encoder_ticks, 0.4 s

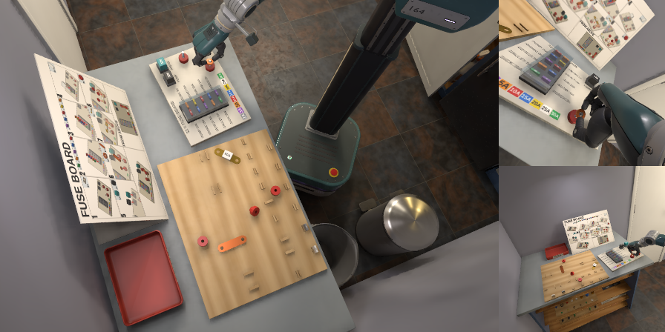R joints -50 15 44 121 28 -51 21, 186 -488 44, 0 -1 -100, 73 -68 1, 8, tips 17 30 107, 18 62 107, 6 45 64, -10 43 57, -22 41 52. Torso joints 871. Base. Camera 796 -244 1045, -32 -2 -95, -31 95 8
1480,2221,2554,3420,2368,1463,2286,8,17,30,107,18,62,107,6,45,64,-10,43,57,-22,41,52,871,0,0,2048

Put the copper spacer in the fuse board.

1485,2218,2547,3407,2362,1474,2283,0,18,32,105,19,57,105,6,45,64,-10,42,57,-21,41,52,871,0,0,2048
